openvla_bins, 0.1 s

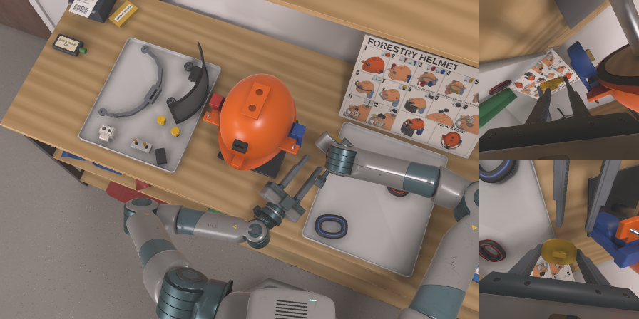R 278 -34 1612, 10 -13 99, -72 -69 -2, 85. L 210 15 1592, 62 -75 20, -72 -66 -22, 42. Base. Camera 1657, -6 -32 -95

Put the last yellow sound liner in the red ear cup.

128 128 128 128 128 128 158 130 127 128 127 130 125 84 128 128 128
